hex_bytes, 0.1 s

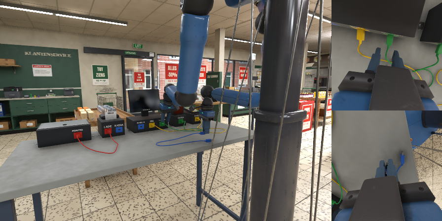R 227 270 988, -1 100 3, 28 3 -96, 9. L -8 244 1190, -16 94 30, 87 -1 49, 32. Base. Camera 320, 0 15 99, 100 1 0

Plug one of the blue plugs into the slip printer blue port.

7757B57F38637F0741FFF7A77477B678B8067D7A94800800800
